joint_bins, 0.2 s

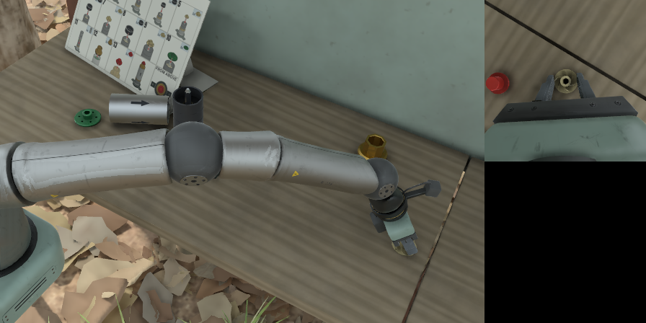R joints 62 71 21 47 -30 35 -166, 528 -660 25, 30 -40 -86, -80 -59 0, 44. Torso joints 539. Base. Camera -305 -671 967, 63 31 -71, 50 -87 6

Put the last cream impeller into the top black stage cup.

128 128 128 128 128 128 128 9 128 128 128 128
